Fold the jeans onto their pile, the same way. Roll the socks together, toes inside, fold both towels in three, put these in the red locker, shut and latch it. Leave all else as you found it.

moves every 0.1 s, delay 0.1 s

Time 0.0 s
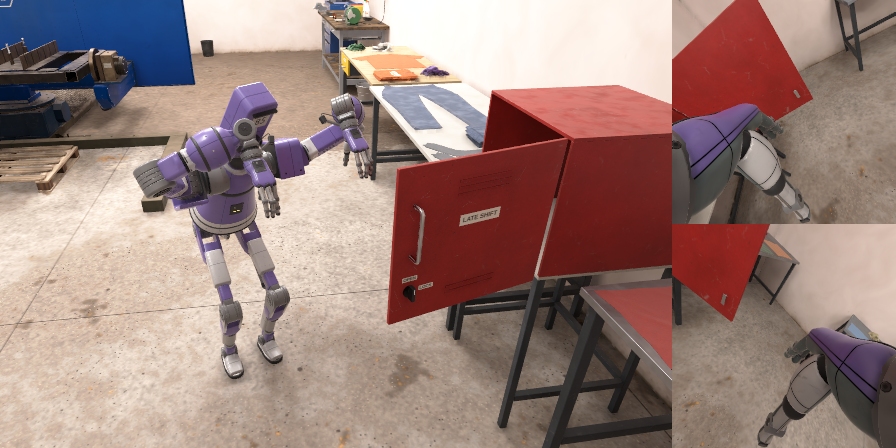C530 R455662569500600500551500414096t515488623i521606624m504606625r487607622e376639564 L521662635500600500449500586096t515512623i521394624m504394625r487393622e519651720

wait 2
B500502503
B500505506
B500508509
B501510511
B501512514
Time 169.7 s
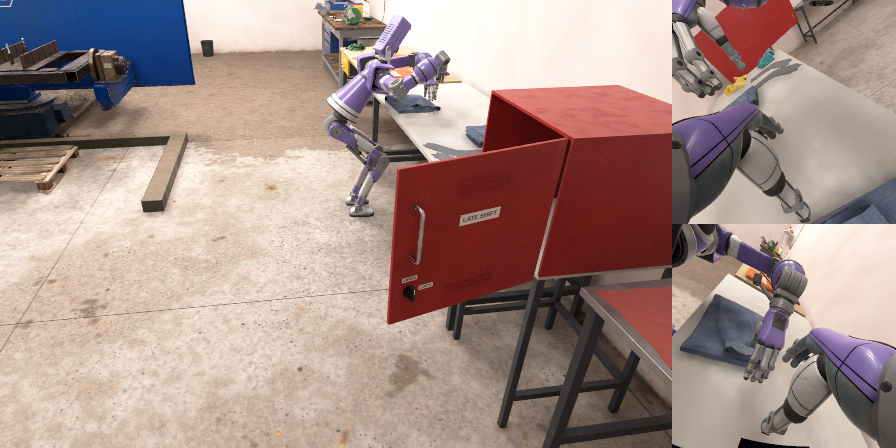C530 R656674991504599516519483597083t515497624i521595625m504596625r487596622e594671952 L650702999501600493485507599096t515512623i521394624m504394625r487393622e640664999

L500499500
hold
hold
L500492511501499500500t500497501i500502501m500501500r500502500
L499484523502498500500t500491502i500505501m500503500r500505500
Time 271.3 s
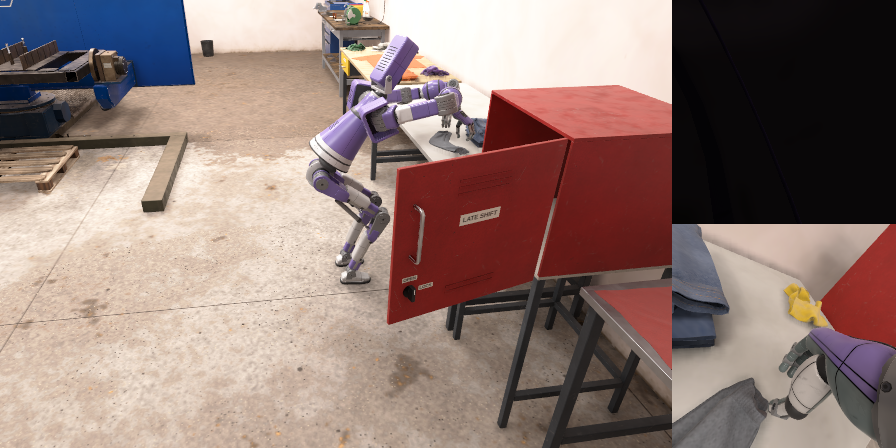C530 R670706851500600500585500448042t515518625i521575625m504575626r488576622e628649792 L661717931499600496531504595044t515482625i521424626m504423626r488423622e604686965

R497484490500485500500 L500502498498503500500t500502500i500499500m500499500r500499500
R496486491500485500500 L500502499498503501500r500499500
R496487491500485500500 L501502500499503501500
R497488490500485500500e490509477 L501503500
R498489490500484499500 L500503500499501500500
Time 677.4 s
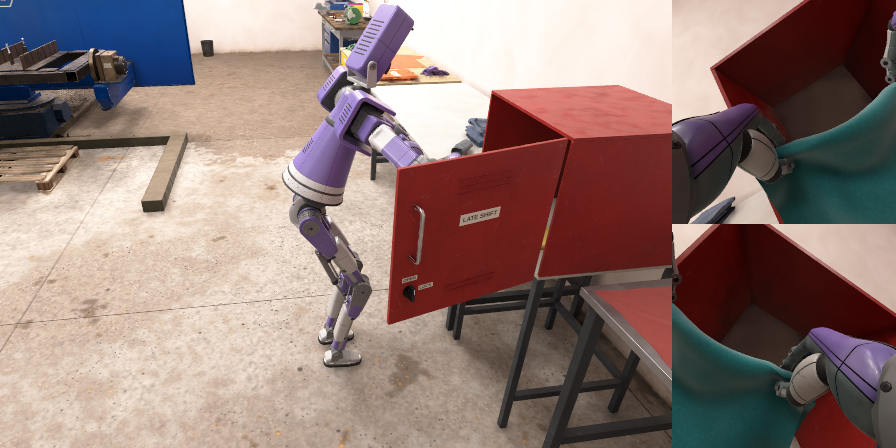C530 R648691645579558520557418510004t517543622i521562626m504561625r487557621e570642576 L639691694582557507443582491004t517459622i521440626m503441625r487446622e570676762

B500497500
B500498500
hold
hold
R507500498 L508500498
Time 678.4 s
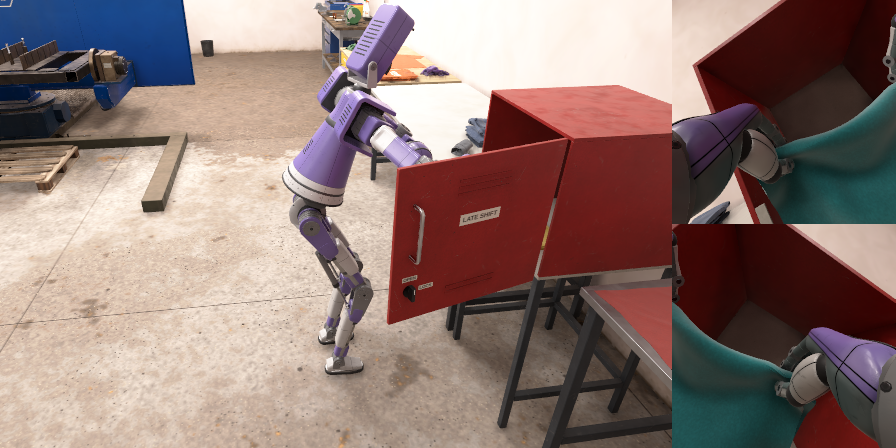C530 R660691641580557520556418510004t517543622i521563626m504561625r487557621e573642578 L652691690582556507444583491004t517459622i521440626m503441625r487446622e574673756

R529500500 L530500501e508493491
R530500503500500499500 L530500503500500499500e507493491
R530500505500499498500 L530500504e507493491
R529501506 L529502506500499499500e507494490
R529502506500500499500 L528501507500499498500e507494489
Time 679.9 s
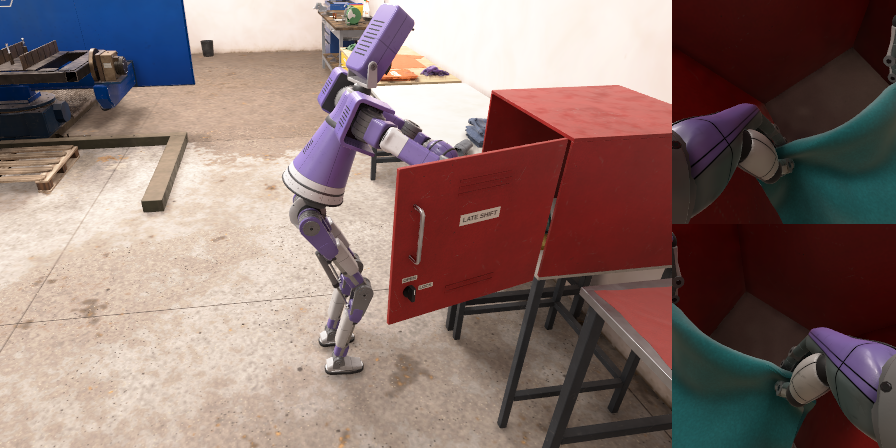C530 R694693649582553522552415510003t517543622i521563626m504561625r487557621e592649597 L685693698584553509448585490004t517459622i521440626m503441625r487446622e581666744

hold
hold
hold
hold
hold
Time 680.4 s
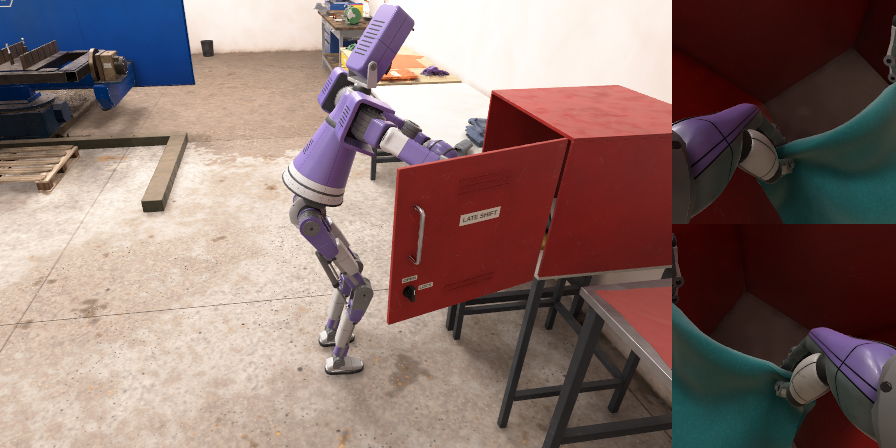C530 R694693649582553522552415510003t517543622i521563626m504561625r487557621e592649597 L685693698584553509448585490004t517459622i521440626m503441625r487446622e581666744

hold
hold
hold
hold
hold
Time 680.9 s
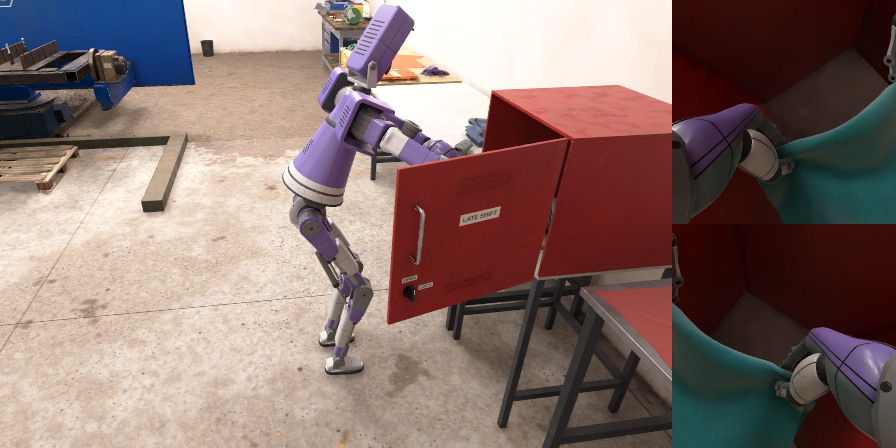C530 R694693649582553522552415510003t517543622i521563626m504561625r487557621e592649597 L685693698584553509448585490004t517459622i521440626m503441625r487446622e581666744

hold
hold
hold
hold
hold
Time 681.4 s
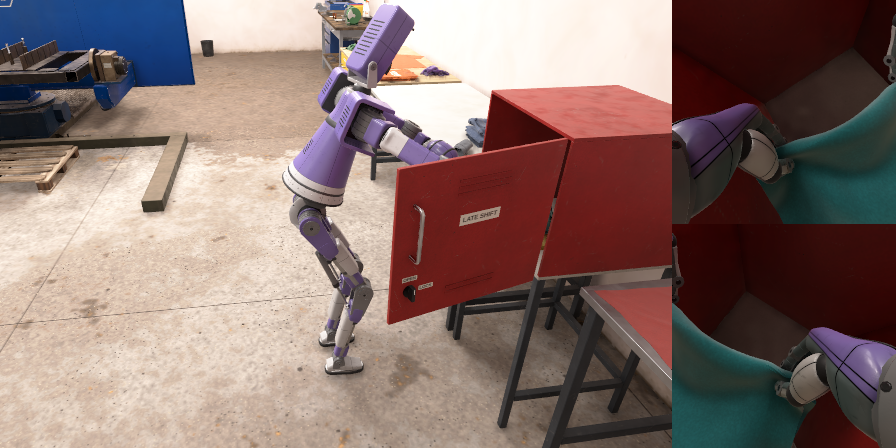C530 R694693649582553522552415510003t517543622i521563626m504561625r487557621e592649597 L685693698584553509448585490004t517459622i521440626m503441625r487446622e581666744

hold
hold
hold
hold
hold
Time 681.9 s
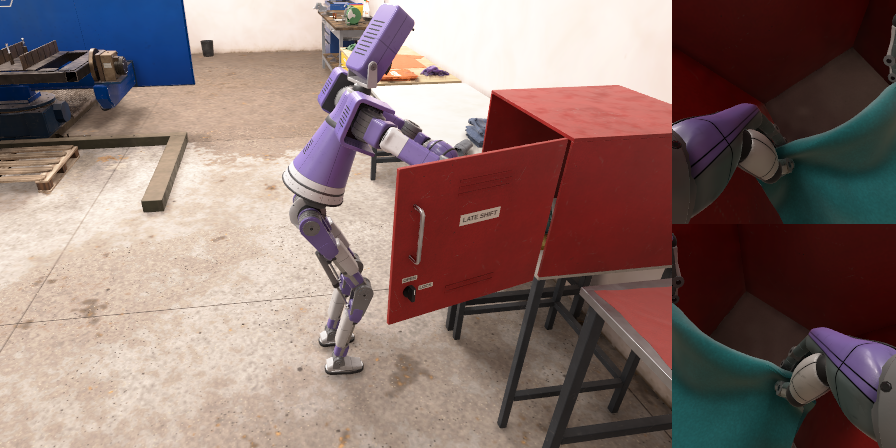C530 R694693649582553522552415510003t517543622i521563626m504561625r487557621e592649597 L685693698584553509448585490004t517459622i521440626m503441625r487446622e581666744

hold
hold
hold
hold
hold
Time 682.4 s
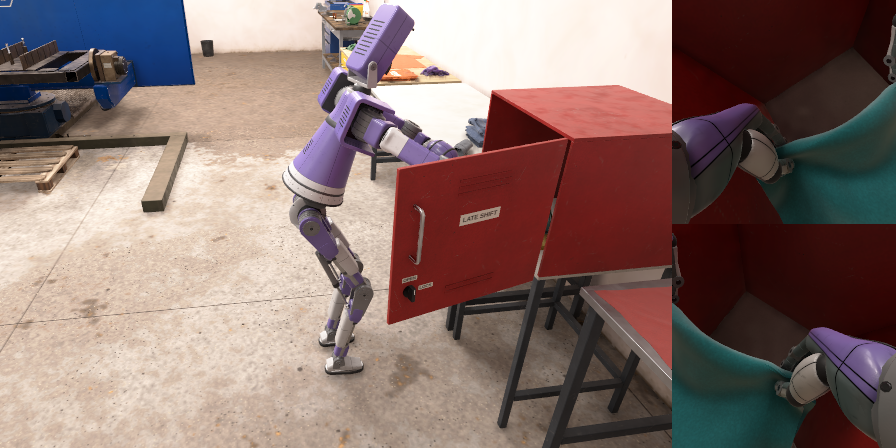C530 R694693649582553522552415510003t517543622i521563626m504561625r487557621e592649597 L685693698584553509448585490004t517459622i521440626m503441625r487446622e581666744

hold
hold
hold
hold
hold
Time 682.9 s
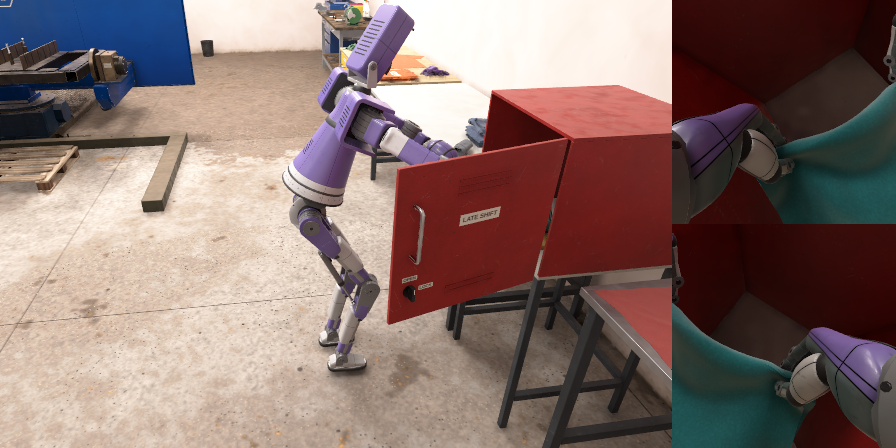C530 R694693649582553522552415510003t517543622i521563626m504561625r487557621e592649597 L685693698584553509448585490004t517459622i521440626m503441625r487446622e581666744

hold
B502499499
B512496497
B526491494
B538487491
B541486490
B535488492
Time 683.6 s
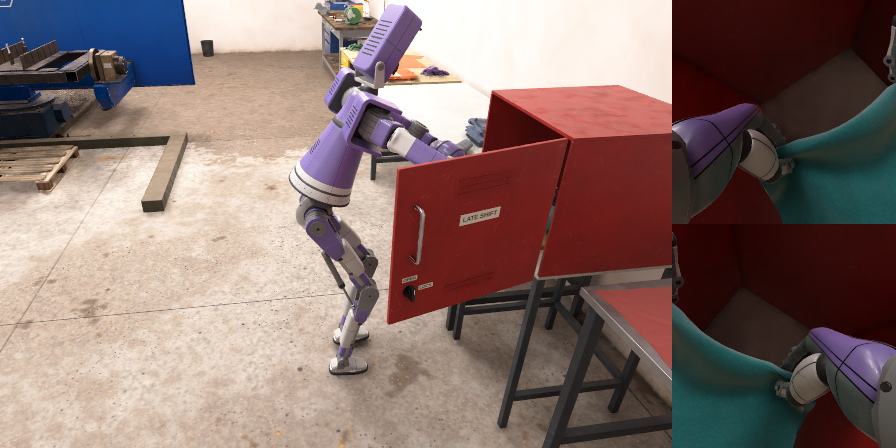C530 R706693643582553521552415509003t517543622i521563626m504561625r487557621e604649593 L697693693584553507447584491004t517459622i521440626m503441625r487446622e597666740

Rt501512495 B520493495
hold
L495497500500500499500
L497498500
hold
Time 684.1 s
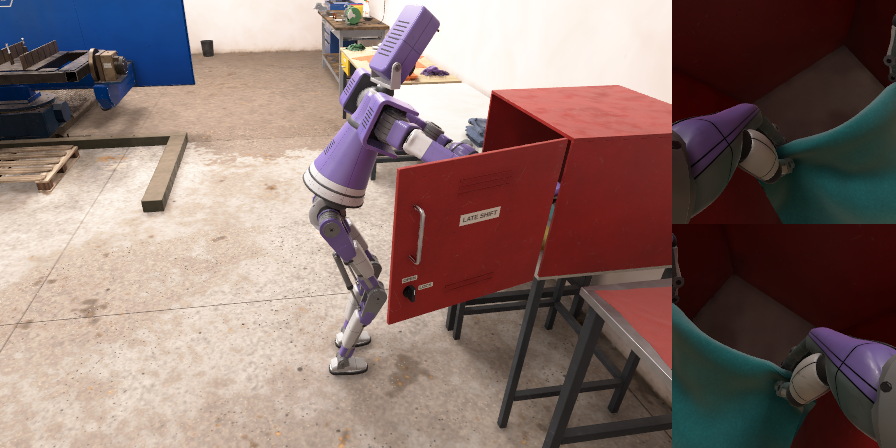C530 R712692640583553520552415508003t517544622i521563626m504561625r487557621e609649591 L704692689585553506448585491004t517459622i521440626m503441625r487446622e603666738

hold
hold
hold
hold
hold
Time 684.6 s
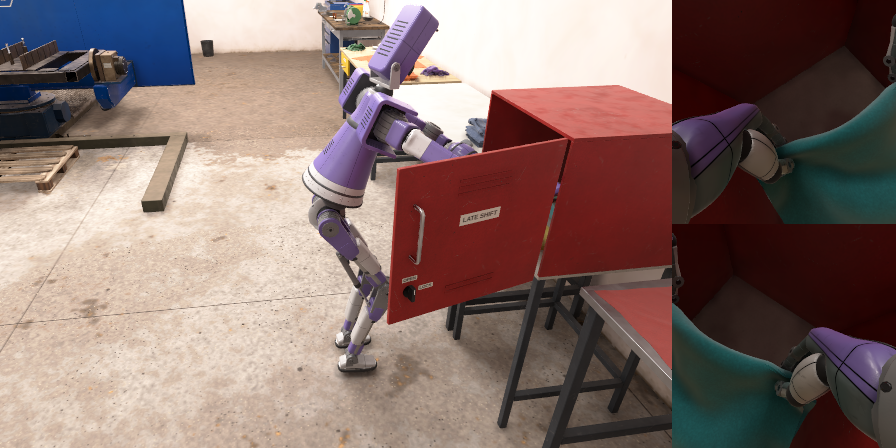C530 R712692640583553520552415508003t517544622i521563626m504561625r487557621e609649591 L705693689585553506448585492004t517459622i521440626m503441625r487446622e603666738

hold
hold
hold
hold
hold
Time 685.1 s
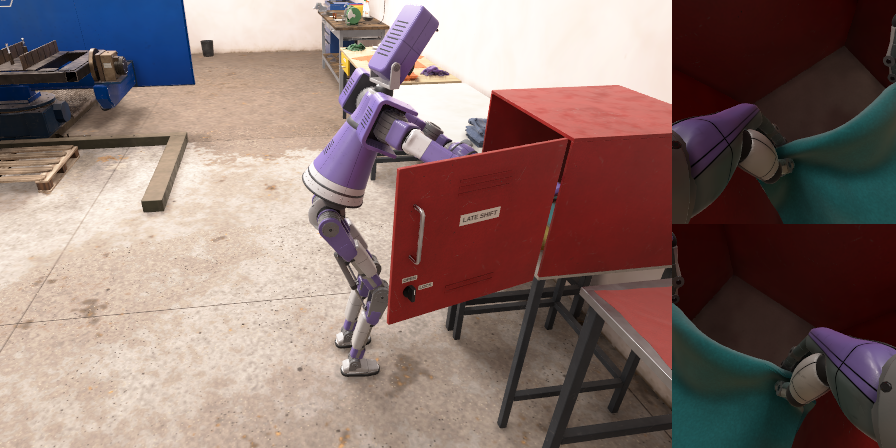C530 R713693640582553520553415508003t517544622i521563626m504561625r487557621e609649591 L705693689585553506447585492004t517459622i521440626m503441625r487446622e603666738

R502505500 L502505500
R504510500 L504510501
R505513500 L504513500
R504513501 L503513500
R498512500 L498512499
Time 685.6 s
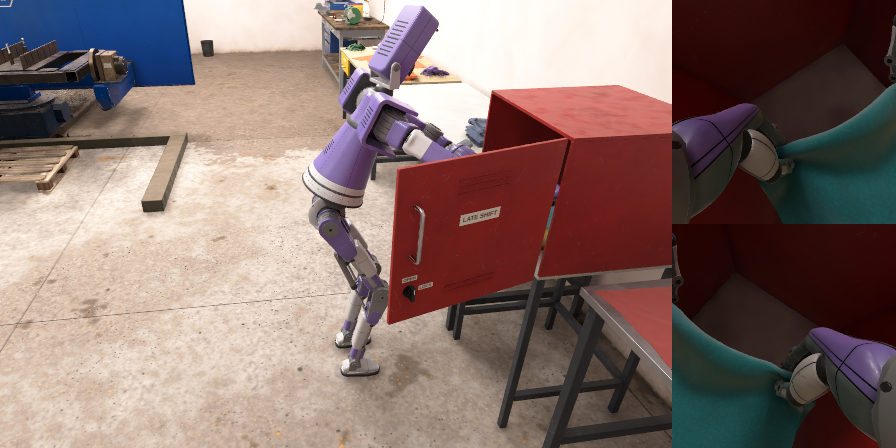C530 R714697640582553520553415508003t517544622i521563626m504561625r487557621e610652594 L706697690585553506448585492004t517459622i521440626m503441625r487446622e602668734

R492511499500500501500 L493511499500500501500
R487509497500500502500 L487509499500499502500
R484508497500500502500 L484508498500499502500
R483508497499500502500 L483508497500500502500
R484509497499500502500 L484510497500500503500
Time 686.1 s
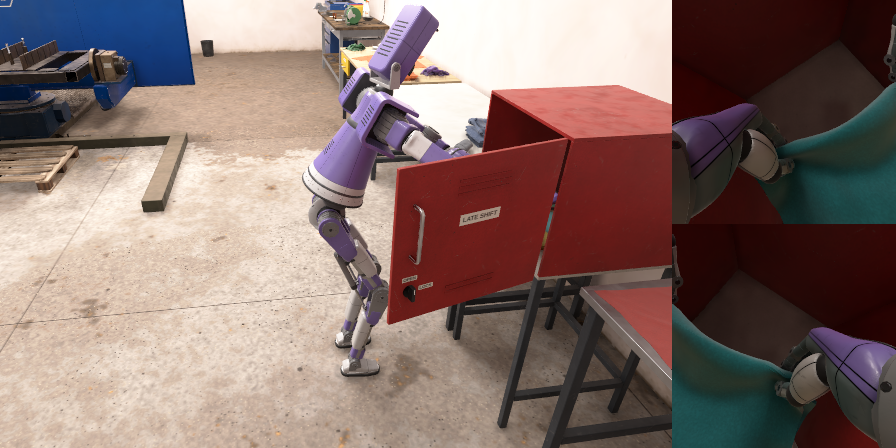C530 R709702639581555520555417508003t517543622i521563626m504561625r487557621e607653591 L701702689583555506445583491004t517459622i521440626m503441625r487447622e600671737

R486510498500500503500 L486510498499500503500
R487511498500500504500e497498495 L487510498499500503500e497503506
R487511498499500504500 L487511498500500503500
R488510498499500503500 L488510498500500503500
R488513498500499504500 L488512498499500504500
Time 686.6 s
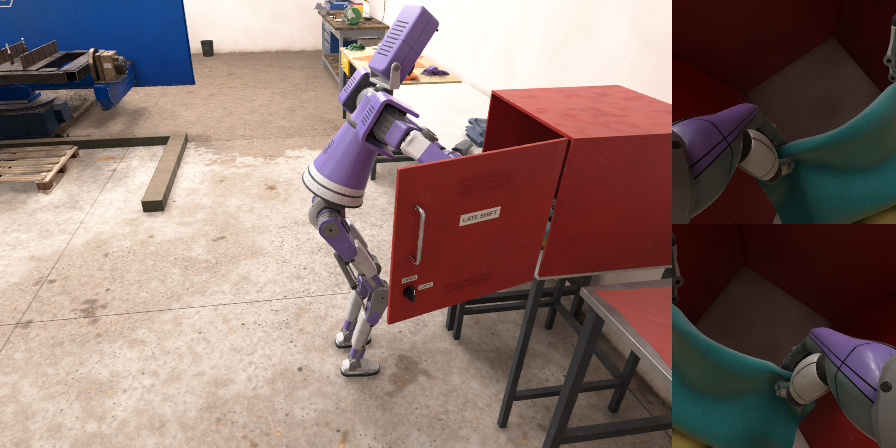C530 R701708638578560519559420509004t517543622i521562626m504561625r487557621e604653588 L693708687580560506441580491004t517459623i521440626m503441625r487447622e598674740

R489513498500499504500 L490512498499500505500
R490513499499500505500 L490514498499500505500
R491513499499500505500 L491514499499500505500
R491513498499500506500 L492514499499500506500
R492514498499500506500 L492514499499500506500
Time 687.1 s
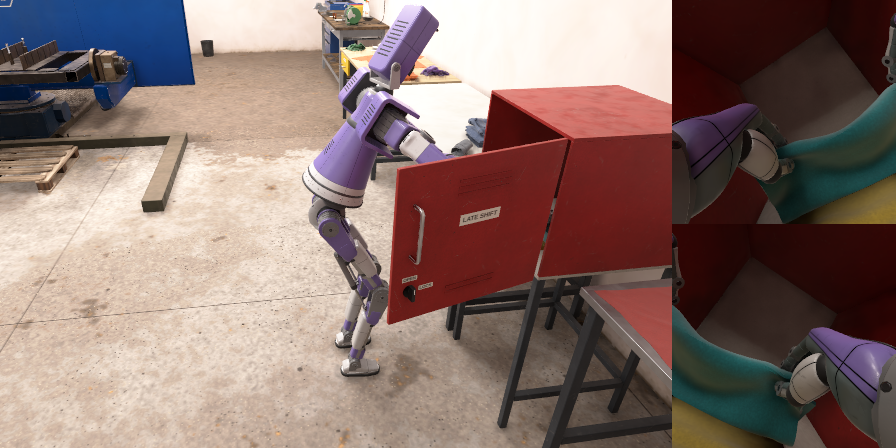C530 R695715637572566519566425510004t517543622i521562626m504561625r487557621e602654587 L688715687574567505434574489004t517459623i521440626m503441625r487447622e595677741

R493515499499500507500 L492514499499500507500
R494514500499500508500t501513495 L494514499499500508500
R495511500499500507500 L496511499499500507500
R497508499499500505500e503497501 L496509499499500505500i500514495e501498501
R498505499
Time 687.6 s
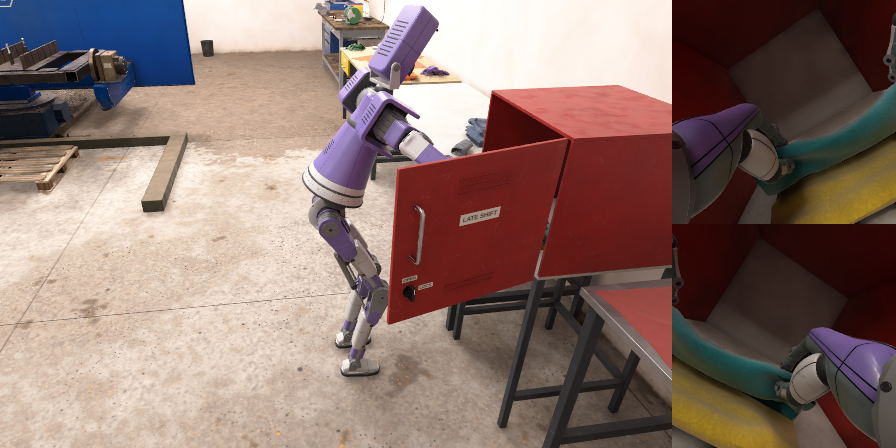C530 R692722636563575517575435511004t517543622i521562626m504561625r487557621e602653586 L684722686565576503425565488004t517459623i521440626m503441625r487447622e594678741

L500501500500500501500t501484493i499514495
hold
hold
R497500500499500501500 L497501500500501501500
R494501499499500502500 L494501499500501502500
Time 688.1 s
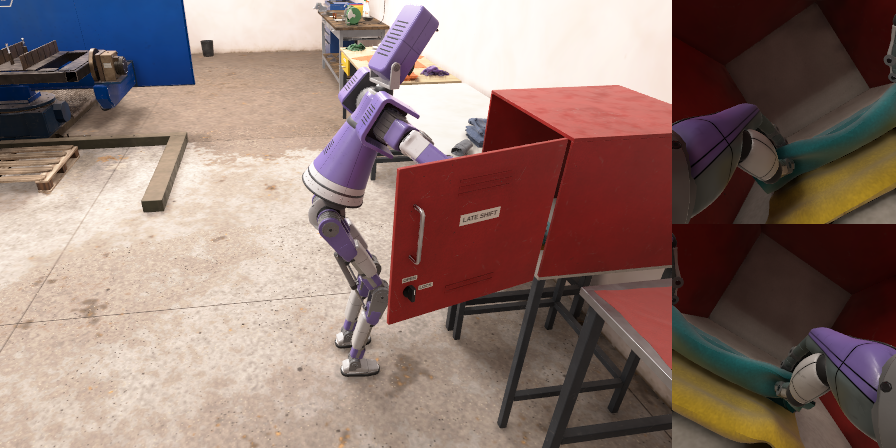C530 R691723636562576517576436512004t517543622i521562626m504561625r487557621e602653586 L683723686564577503424564488004t517460623i521441626m503442625r487447622e595677742

R492501499500500503500 L492502499500500502500
R492502499500500503500 L492502499500500502500
R494503498499500504500m500495498 L493504499499500504500
R496504499499500505500 L495505500499500505500m501506498
R497505500499500506500 L497505500499500506500
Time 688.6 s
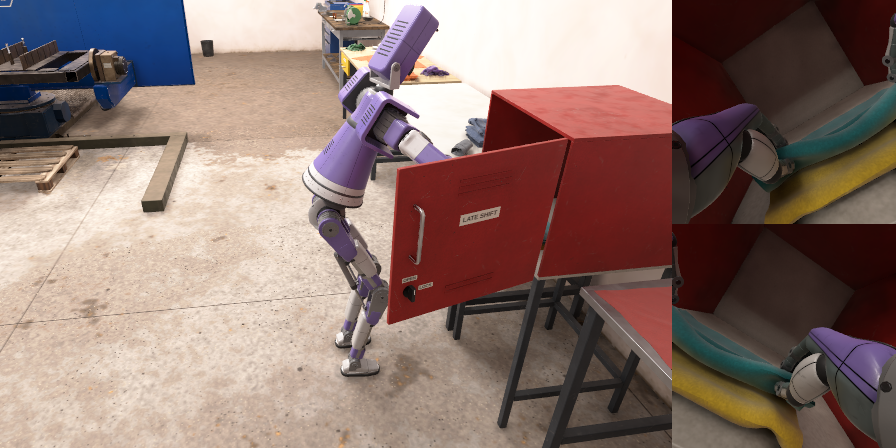C530 R687724635558580516579441513004t516543622i521562626m504561625r487557621e601651584 L680725685560580502421560488004t517460623i521441626m503442625r487447622e594678743

R497505500499500505500t501514494 L497504500499500506500
R498503499500500503500 L498502499r500501500
Rm500495498 Lt501483493
R500500500
hold
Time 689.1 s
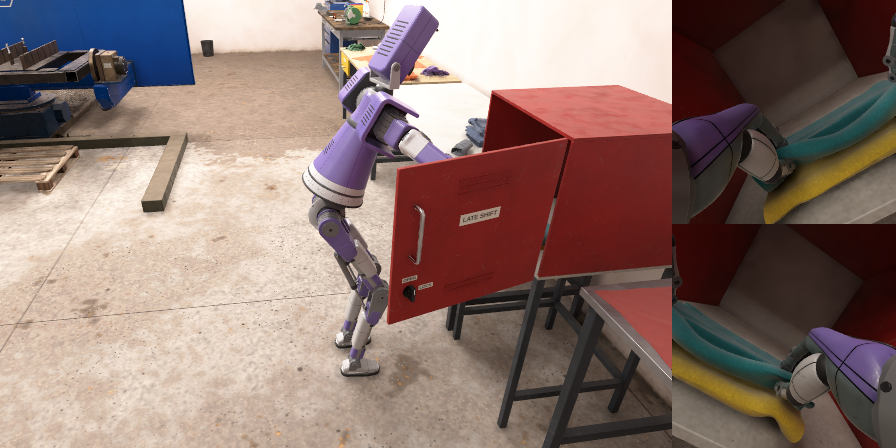C530 R686726635553584515583446513004t516542622i521562625m504561625r487557621e601651584 L678726685555583501417555487004t517460623i521441626m504442625r487447622e594678744

hold
R500499500 Lt500488495i500511496m500504498r500499500
L500499500t499499500i500503499m500500499r500495500
R499498499499500500500t500508497i499490497m500497499r500501500 L499498500t498506501i500498500m500496500r500491500
R499498500t499497500i500496499m500499500r500504500 L499498501t498506501m500497500r501493500
R499497500t499487502i500503500m500504501r500509500 L500498501t498510501i500494500m500493501r501492500
Rt499489502i500501500m500502501r500505500 L500498500t499506500i500497499m500498500r500498500
R500498499t499486501i500507500m500507500r500508500 L499498500t500507500i500494500m500494500r500494500
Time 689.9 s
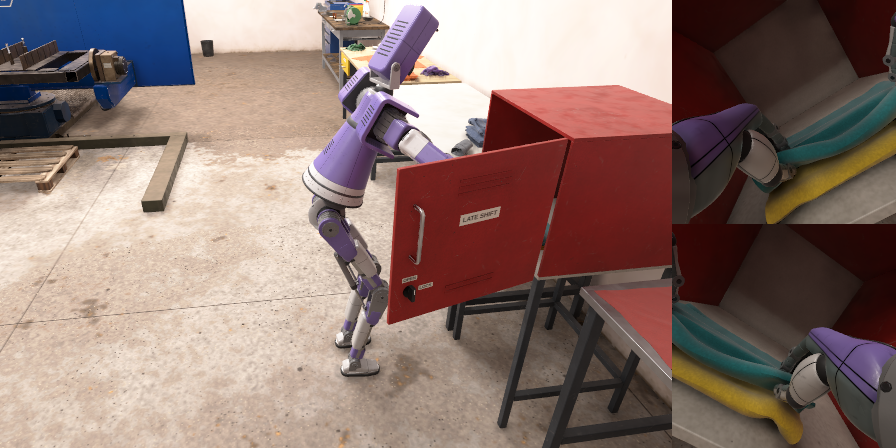C530 R686725635553584515583446513014t515534624i521563625m504563625r487563621e601650583 L678725685555583501417555487019t515470625i521437626m504436625r488436622e594678744

R499498499t500496501i500502500m500502500r500502500 L498498500t500501500i500498500m500499500r500498500
R494497499t500495500i500505500m500505500r500505500 L494498499500500501500t500504500i500495500m500495500r500494500
R488498499500500501500t500499500i500502500m500502500r500502500 L488498499t500502500i500498500m500498500r500497500
R485498498t500497500i500503500m500504500r500504500 L485498499500500501500t500503500i500497500m500497500r500497500
R485498498t500499500m500501500r500501500 L485498499i500498500m500498500r500498500
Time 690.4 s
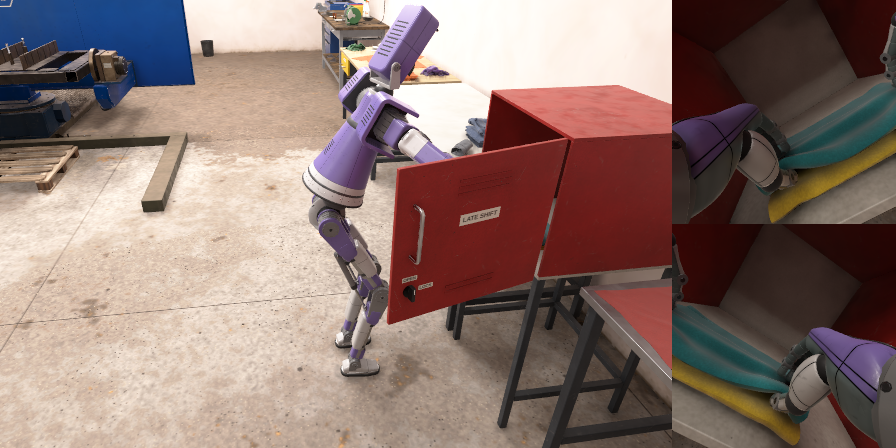C530 R682724635552584515583446513028t515525625i521568625m504568625r487569621e599649581 L674724685554584501417554487029t515475624i521432625m504431625r488431622e592679746

R486498498500500501500t500498500i500502500m500502500r500502500e495494493 L486497498t500502500i500498500m500498500e498501505
R486497498i500502500 L486497499500500501500t500502500i500498500m500498500r500498500e499500506
R487491500500499502500t500497500i500503500m500503500r500503500 L487492502500500502500t500503500i500498500m500498500r500498500e499498509
R488486502500499503500i500502500m500502500r500502500 L488486503499500503500i500498500m500498500r500498500
R489482503500499504500t500497500i500503500m500503500r500503500 L489482503499500504500t500503500i500497500m500497500r500497500
